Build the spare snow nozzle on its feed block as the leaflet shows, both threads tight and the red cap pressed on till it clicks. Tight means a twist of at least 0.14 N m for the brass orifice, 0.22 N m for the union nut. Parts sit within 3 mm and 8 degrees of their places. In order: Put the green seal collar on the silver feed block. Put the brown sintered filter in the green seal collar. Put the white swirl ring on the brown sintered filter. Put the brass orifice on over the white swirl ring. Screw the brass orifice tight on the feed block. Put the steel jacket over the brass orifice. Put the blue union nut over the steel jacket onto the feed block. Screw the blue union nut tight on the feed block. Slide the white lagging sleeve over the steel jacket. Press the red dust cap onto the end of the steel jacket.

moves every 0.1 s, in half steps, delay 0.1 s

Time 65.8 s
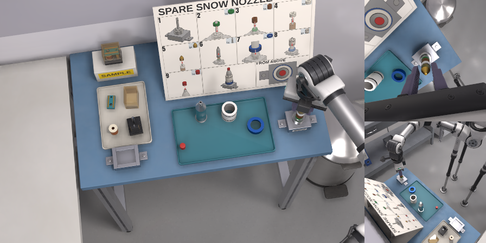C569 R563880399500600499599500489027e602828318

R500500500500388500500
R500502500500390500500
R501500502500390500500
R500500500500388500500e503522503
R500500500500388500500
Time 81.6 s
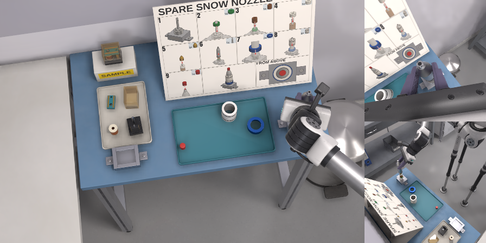C569 R564864400517572567597501474028e613820293

R500512500
R500510500
R499510498
R499512498
R500512500
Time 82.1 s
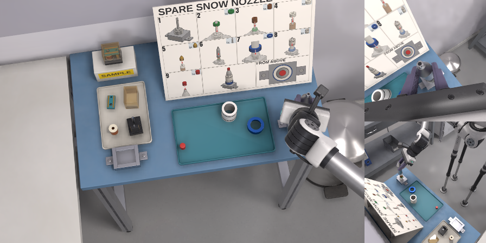C569 R564867400517572567597500474028e613822293

R500512500
R500510500
R500510500
R500510500
R500512500
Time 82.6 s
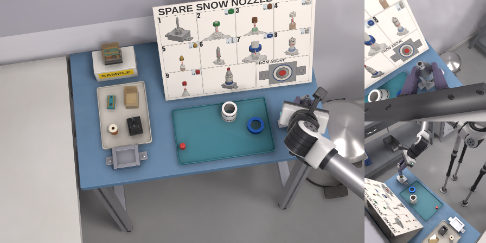C569 R564870400517572567597501474028e613824294

R500512500
R500512500
R500510500
R500510500
R500510500
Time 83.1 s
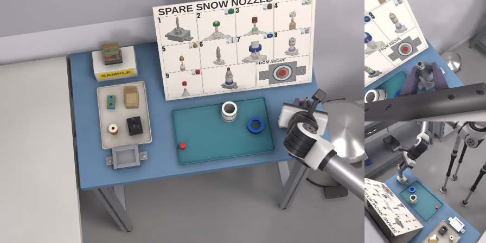C569 R564873400517572567597501474028e614825294

R500512500e500498500
R500512500
R502512499
R500510497
R500510500
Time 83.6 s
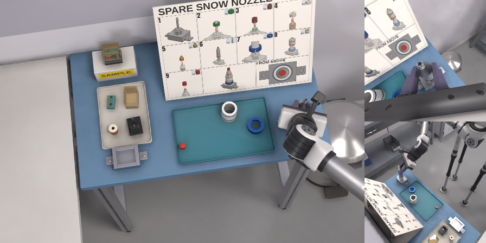C569 R564877400517572567597501474028e614826294

R500510500
R500512500
R500512500
R500510500
R500506500
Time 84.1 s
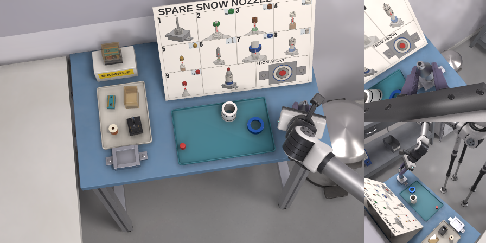C569 R564879400517572567597501474028e614828295

hold
hold
R500504500498500501514
hold
hold
hold
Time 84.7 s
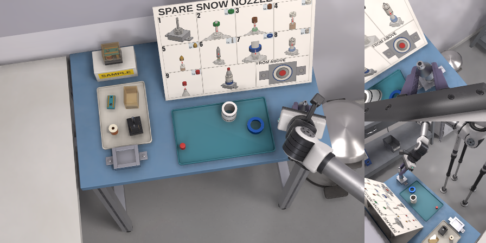C569 R564880400517572567597501474035e614828295

hold
hold
R499496493
R497490484
R491482468500498500500
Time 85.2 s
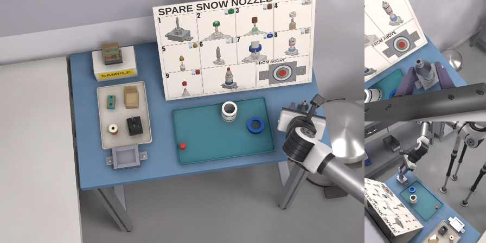C569 R564879399517572567597501474042e614827294

R487472451499496498500
R466482448499492498500
R432508464500488500500
R406536483498486501512e485506550
R398550498497486500500
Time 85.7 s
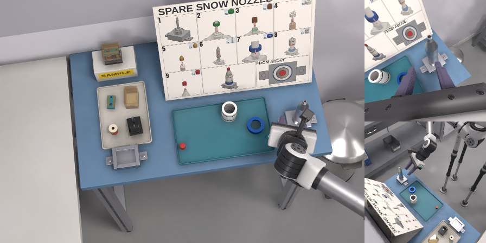C569 R548880389511573568599500483045e614826294

R409552505499488498500
R427552510500488500500
R451546513500490500500
R476536515500492500500
R494522511
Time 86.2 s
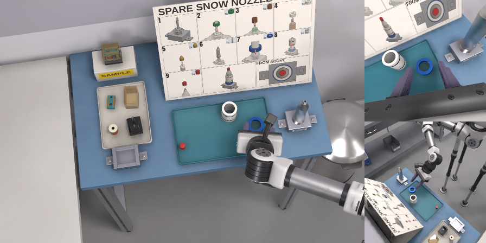C569 R534891392506573568600500492054e608832309

R500512506
hold
R500500500
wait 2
R500508513
R500520524
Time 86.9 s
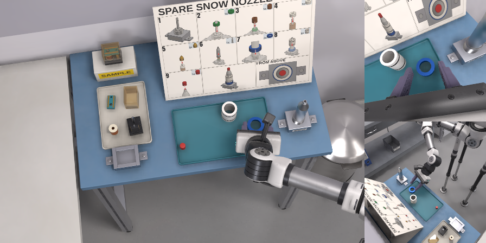C569 R534893393505573568600500492054e608834310

R500532524
R499536514
R501526507
R501514502
Re500496500
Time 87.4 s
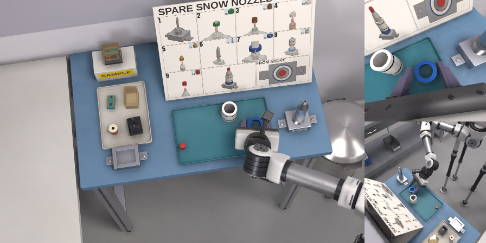C569 R534899397505573568600500492054e607838313

hold
hold
R500500500498500501486
hold
R500500500
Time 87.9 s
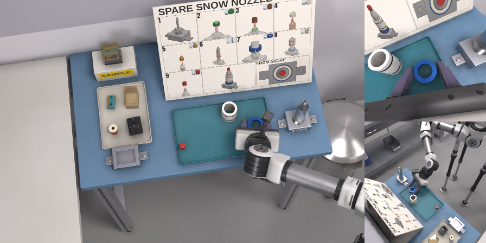C569 R534900397505573568600500492050e607838313

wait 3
R500500500500500500495
hold
hold
R500484500
R500468500500498500500
R497452500495488497500
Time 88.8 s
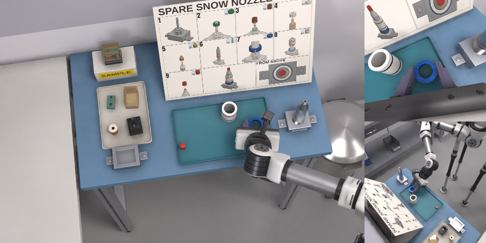C569 R534898397505573568600500492045e607836312

R496444498488474495500
R499438496479458491500
R505434496475444490500
R517436498477434491500
R533442501480430496500e518506466
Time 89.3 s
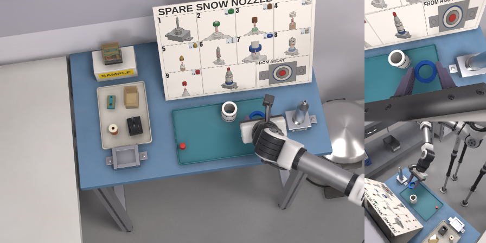C569 R535881396487584552594495533045e608822304

R548450504484430500500e523540475
R555454503487428503500e519558491
R557456501492428507500
R557456501495428510500
R557454501499428514500
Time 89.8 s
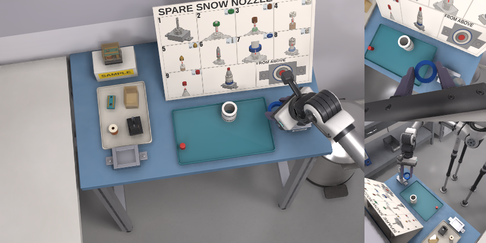C569 R549868397457587526556503583045e612834302

R555454503504430517500
R552462502507436520500
R544472505510442521500
R528492508509452519500
R513508510507464515500
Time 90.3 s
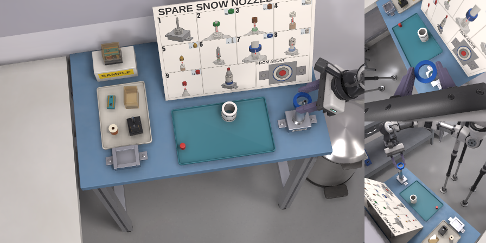C569 R561859398435576501504502600045e608843312

R504512507505480509500
hold
hold
hold
R500514500
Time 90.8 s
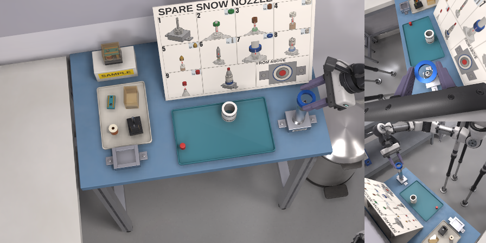C569 R562861399432573497495500600045e606845315

R500528500
R500544500
R500554500
R498560501
R500562500
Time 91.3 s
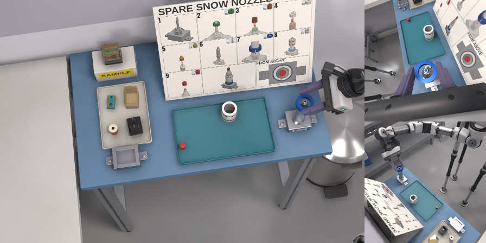C569 R562870399432573497496500600045e607852314

R500562500
R500560500
R500558500
R500552500
R502540499
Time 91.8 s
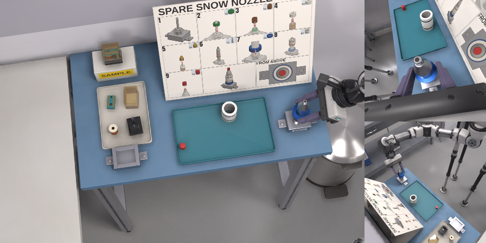C569 R561886399432573497496500600045e607860312

R502528499
R500516500
R500508500
hold
hold
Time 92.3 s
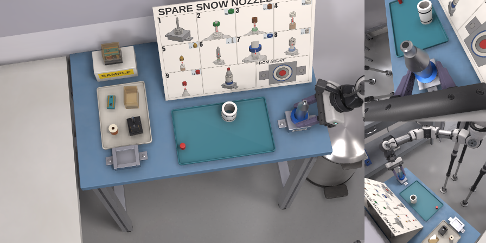C569 R561891399431573497496500600045e607862312

R500502500499508498500
R500502500499518498500
R501502502499536498500
R501502502499552498500e532504436
R503502503499564498500
R503502503499570498500
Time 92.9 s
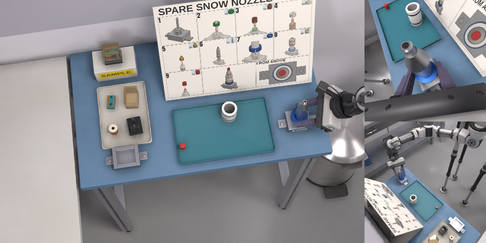C569 R561891399434573517525500597045e613863299

R505502503500574500500
R505502503500574500500
R505502503499574498500
R507502502497574500500
R507502502497572500500e508450482
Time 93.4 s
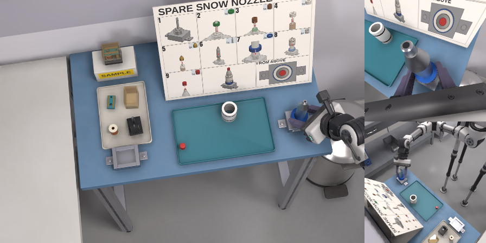C569 R562891400459574554579500561045e619855285

R506502500498572501500
R506502500498574501500
R506502500498574501500
R507502499498574501500
R506502498500574500500
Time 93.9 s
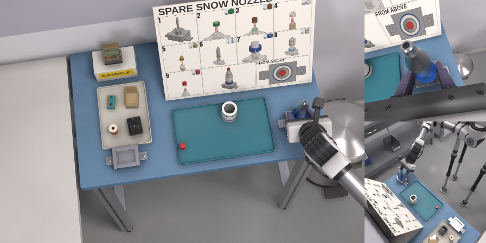C569 R563891401505574567600500493045e617850291

R506502498500574500500
R505502496498574501500
R505502496498570501500
R505502496498562501500
R503502497498546501500e468496554
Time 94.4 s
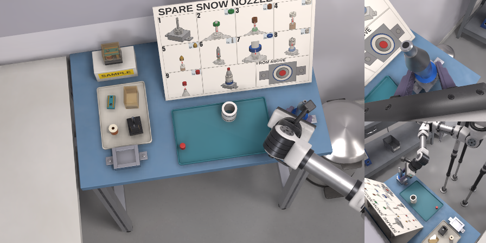C569 R564891400544574552577499436045e608850312

R502502496500530500514e479484534
R500502497500514500513
hold
hold
hold
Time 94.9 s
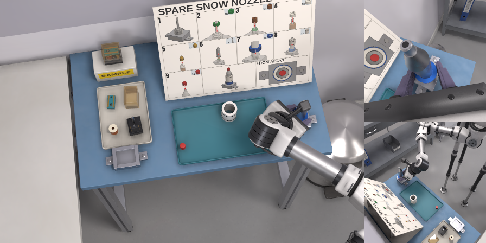C569 R565892400551573546568499426052e605848317

hold
hold
hold
R500498503500490500500
R500498503500478500500
R500498503500460500500
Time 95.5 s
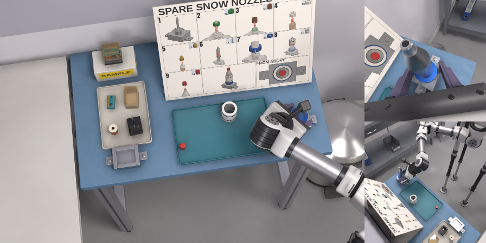C569 R564891400547574549573499432058e607847315

R500498503500440500500
R498500501500426500500
R497500500500420500500
R496500501501418502500
R496498501500418503500
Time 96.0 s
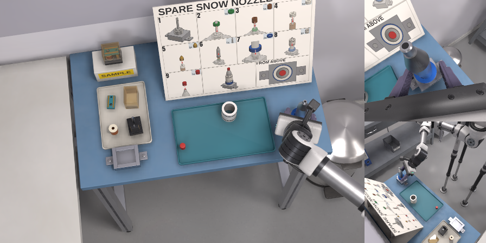C569 R563892400504574567600499495058e617848293

R494498500498422501500
R494498500500426500500
R497500500501428502500
R497500500501428502500e502518493
R499500498501426502500
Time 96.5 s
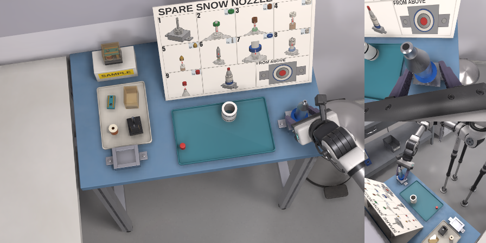C569 R562891400461574555582500557058e619848284

R495500497501422502500
R493500495500420500500
R493500495500418500500
R496500495500418500500
R496500495500424500500
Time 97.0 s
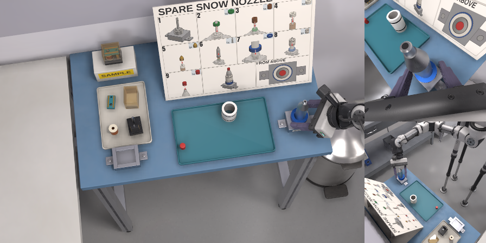C569 R561891399435573520531500595058e614858299

R497500497500436500500
R497500497500456500500
R500502497500474500483
hold
hold
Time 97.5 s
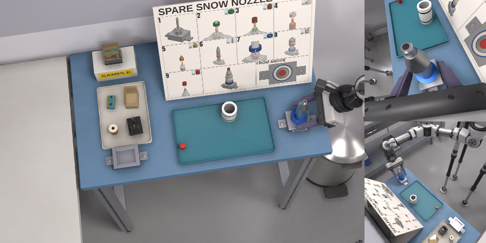C569 R561891399431573496495500600058e608857311

hold
hold
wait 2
R499500498500500500494
R500500500500504500500
R500500500500512500500
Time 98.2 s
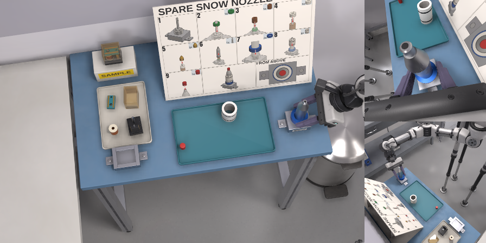C569 R561891399432573498498500600045e608857311

R500500500500528500500
R501500502500550500500
R503500503500566500500
R504500505499576498500
R504500505499580498500
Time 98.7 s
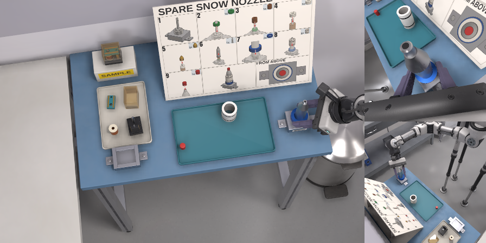C569 R561891400441574532548500588045e615858296

R505500503500582500500
R505498503500580500500
R505498503500574500500
R507498502498568501500e502442487
R506500500498568501500e497468505
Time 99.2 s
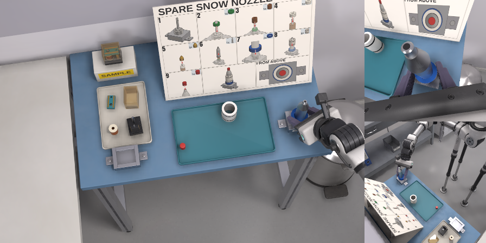C569 R562891400474574562592500538045e619843284

R506500500498568501500
R506500500500570500500
R506500500500576500500
R506500500501582502500
R504500499501582502500
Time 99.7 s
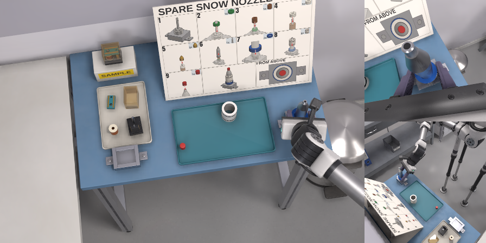C569 R564891400520574565596499471045e616841296

R504500499500578503500
R504500499500574503500
R503500497501560502500
R502500499501540502514
R502500499501522502512
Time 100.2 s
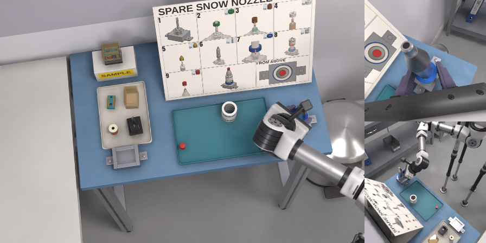C569 R565891400549574547570499429045e606842316

R500500500
hold
hold
hold
hold
hold
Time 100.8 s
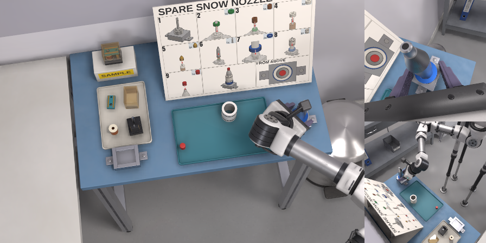C569 R565891400550574545568499426057e605842317

R500502500500490500500
R498500501500478500500
R498500501500458500500
R498498501500440500500
R498500501500428500500e547492407
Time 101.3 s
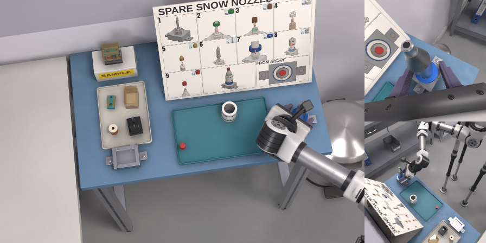C569 R564892400536574557585499448057e611842308

R497500503500420500500
R496500501500418500500
R494498500501418502500
R494498500500422503500e517484437
R497498500500428500500
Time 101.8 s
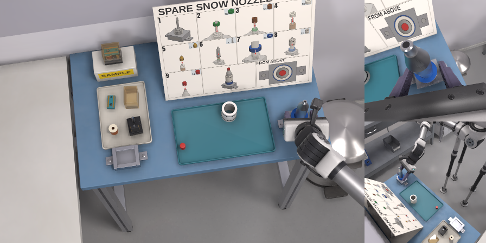C569 R563891400485574565598500522057e618840287

R498498501501432502500
R497500500501434502500e505542490
R497498500501432502500e501576510
R496500498500426500500
R495500497500420500500
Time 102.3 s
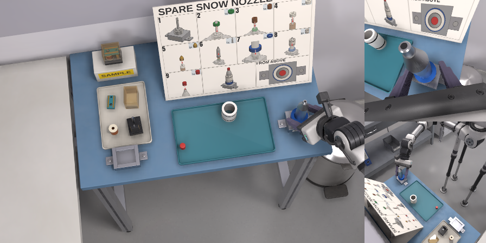C569 R562891400452574548571500570057e619851287

R495504494500418500500
R495500494500418500500
R496500495500422500500
R497500497500432500500
R497502497500450500500
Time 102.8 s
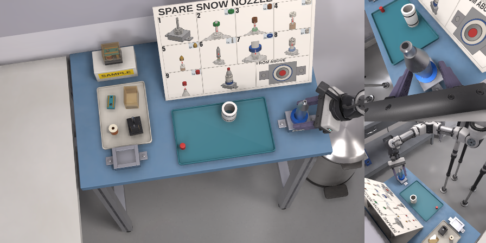C569 R561891399432573503505501600057e611857306

R499500498500470500483
R502500499500486500500
hold
hold
hold
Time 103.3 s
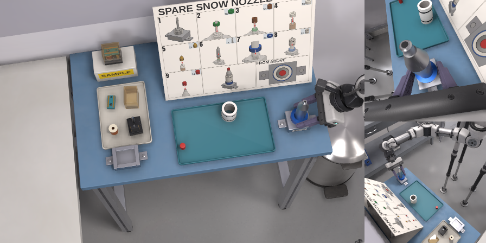C569 R561891399431573497495500600045e608857311

R499500498
R499500498500502500500
R500500500500510500494
R498500501500522500500
R500500503500544500500
R501500504499562498500
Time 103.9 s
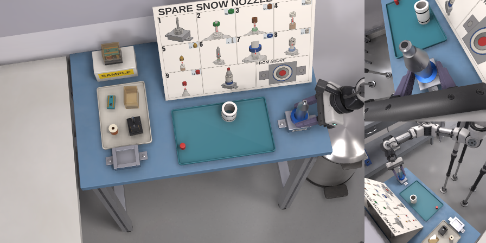C569 R561891399432573504507501600045e611857305

R501500504500574500500
R504500505500578500500
R504500505500580500500
R505500503499580498500
R505498503500576500500
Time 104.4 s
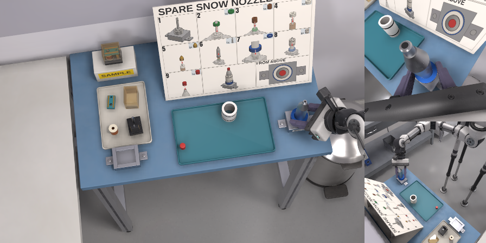C569 R562891400454573550574500568045e619849286

R507500502500570500500e501426483
R506500500499566498500e497452500
R506500500497564500500
R504500499497566500500
R506500500500574500500
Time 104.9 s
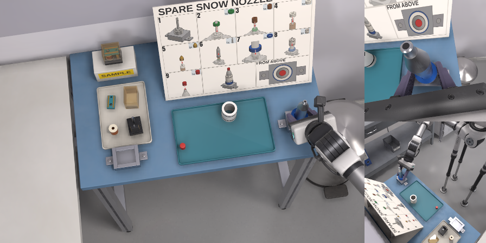C569 R563892401487574566598500519045e618838287

R507500499500580500500
R506500498498582501500
R506500498498580501500
R503500497500576500500
R503500497500568500500e456496580
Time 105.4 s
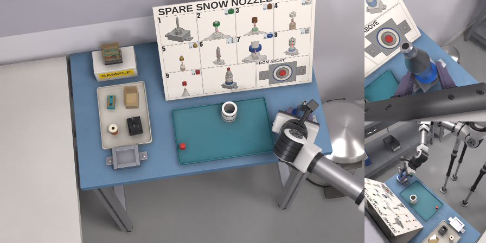C569 R564892400533574559587499451045e610838308

R502500499500548500500
R502500499500530500514
R499500498500514500513
hold
hold
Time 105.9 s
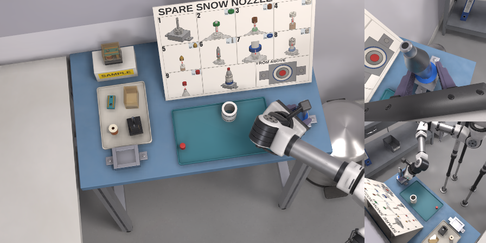C569 R565892400551573545567499426049e604838317

R500500500
hold
hold
hold
R500500500500490500500
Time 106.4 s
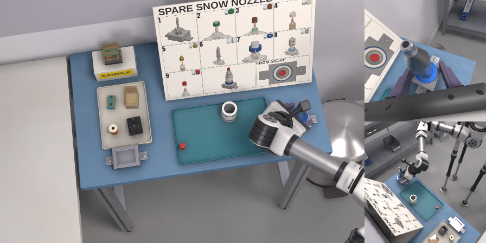C569 R565892400550573545568499426058e604838317

R498500501500478500500
R498500501500458500500
R498500501500440500500
R498500501500428500500
R498498501500422500500
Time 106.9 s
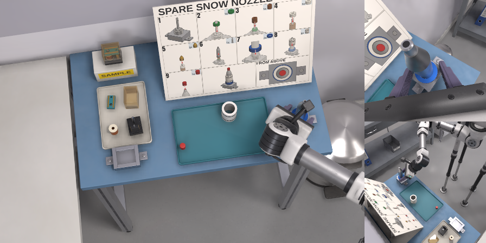C569 R564892400532574559588499453058e612838303

R496498501500418500500
R494500500498418501500
R494500500500422503500e516482439
R497498500501430502500e507472459
R498498501501434502500
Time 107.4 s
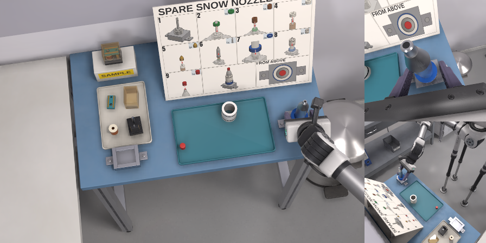C569 R563892400482574564596500527058e618835285

R498498501501436502500
R497500500501436502500
R497500497500430500500
R495500497500422500500
R493500495500418500500
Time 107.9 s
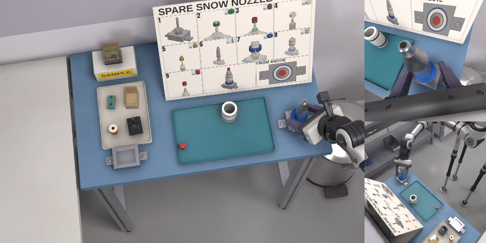C569 R562891400450574546568500573058e618849289

R495502494500418500500
R496502495500422500500
R496502495501428502500
R497500497500446500500
R499500498500466500483
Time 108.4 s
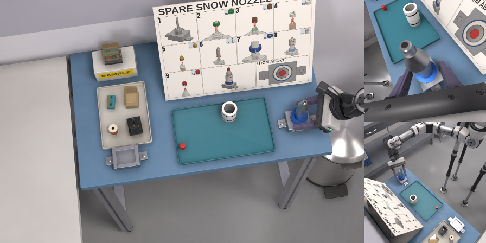C569 R561891399431573504507500600058e610855308

R502500499500482500500
hold
R500500500
hold
hold
